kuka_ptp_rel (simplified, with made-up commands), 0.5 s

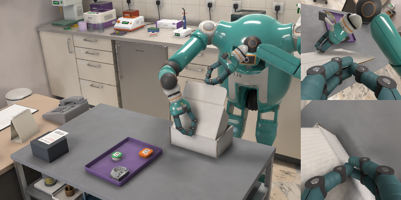R joints 69 34 -30 64 72 -87 73, 613 -125 98, 10 42 -90, 74 -64 -22, 0, tips 0 -4 144, 12 4 146, -12 5 146. L joints 78 36 -44 117 -123 69 -26, 471 -94 284, 43 -67 -60, -53 -73 44, 0, tips 0 4 144, 12 -5 146, -12 -4 146. Torso joints 471. Base. Camera 1835 359 853, -80 -43 -41, -45 89 -7

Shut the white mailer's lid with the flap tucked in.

R: PTP_REL {A1 -0.20, A2 -0.04, A3 -0.01, A4 0.30, A5 -0.08, A6 0.06, A7 0.19}
R: GRIP(0.3)
L: PTP_REL {A1 -2.96, A2 0.11, A3 -1.54, A4 2.76, A5 -3.36, A6 -0.66, A7 1.43}
